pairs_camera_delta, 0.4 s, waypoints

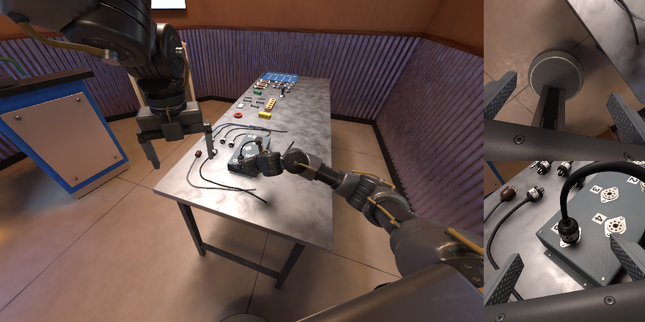R 17 -1 779, -40 -5 91, 87 -33 36, 106. L -133 -7 398, 0 74 67, 96 -18 21, 110. Camera 627, 0 -74 -67

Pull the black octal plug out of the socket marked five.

R: position x=-12 y=-7 z=+41 rotation rx=+0.0 ry=-0.1 rz=+0.0 grip=-47 | L: position x=+0 y=+0 z=+0
